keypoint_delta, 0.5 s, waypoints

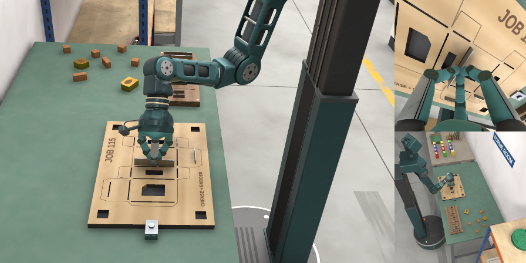R -67 809 979, -4 100 2, -4 -2 100, 0, tips 0 -10 151, 5 3 151, -5 3 150. Base. Camera 853, 4 59 81, 100 -6 0

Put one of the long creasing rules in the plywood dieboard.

R497512499509502461506500542t500530478i466481463m534481466 B500500500
